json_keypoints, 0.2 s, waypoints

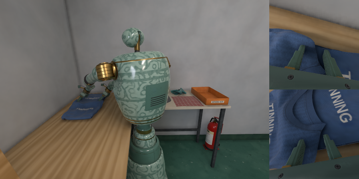R 564 154 857, 38 58 -72, 83 -56 -1, 44. L 692 345 857, 40 57 -72, 83 -55 2, 43. Base. Camera -710 496 1357, 81 -49 -31, -53 -85 -4
{"right": {"points": [518.1, 84.8, 943.8, 537.2, 172.3, 857.7, 590.3, 136.3, 856.9]}, "left": {"points": [643.9, 276.0, 943.3, 718.0, 327.1, 857.9, 665.3, 362.0, 856.5]}, "base": [0.0, 0.0, 0.000]}

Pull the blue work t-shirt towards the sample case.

{"right": {"points": [520.4, 88.4, 939.2, 539.3, 172.8, 849.9, 593.0, 136.6, 850.5]}, "left": {"points": [645.2, 279.2, 936.6, 719.2, 327.2, 849.4, 667.1, 361.8, 846.7]}, "base": [0.1, 0.0, -0.001]}
